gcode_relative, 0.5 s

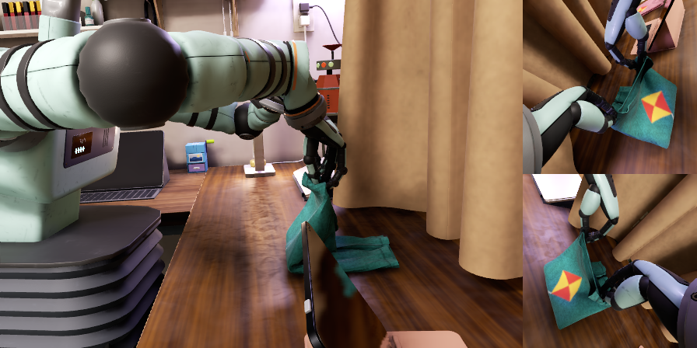R 532 -52 904, -16 2 -99, 83 55 -12, 0, tips 15 37 102, 18 48 105, 3 47 104. L 533 72 904, -16 -3 -99, -85 51 12, 0, tips 13 -41 102, 18 -47 105, 3 -43 104. Base. Camera 519 -753 1074, -11 97 -21, 99 10 -6

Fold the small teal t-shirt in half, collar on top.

T1 G91 G1 X30.7 Y0.1 Z-20.9 A-0.2 B4.4 C0.1 S0.0
T2 G91 G1 X28.8 Y0.1 Z-22.3 A-0.2 B4.4 C0.0 S0.0
